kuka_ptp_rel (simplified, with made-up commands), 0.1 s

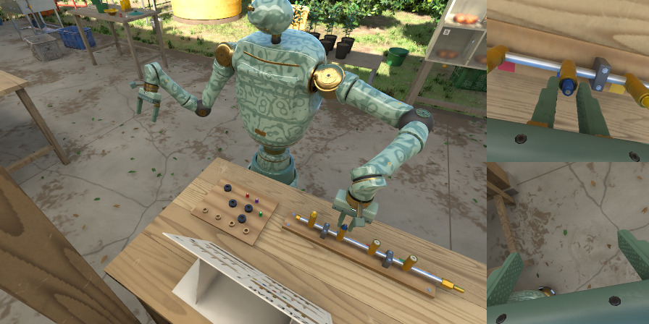R joints 23 19 44 118 132 164 77, 409 -501 143, 48 0 -88, 0 -100 0, 110. L joints 53 83 -54 99 114 -99 52, 411 501 112, 0 0 -100, 11 -99 0, 22. Torso joints 312. Base. Camera 967 521 791, -59 -45 -67, -60 80 0

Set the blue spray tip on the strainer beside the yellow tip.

L: PTP_REL {A1 0.08, A2 0.12, A3 0.04, A4 0.21, A5 0.16, A6 -0.16, A7 0.17}
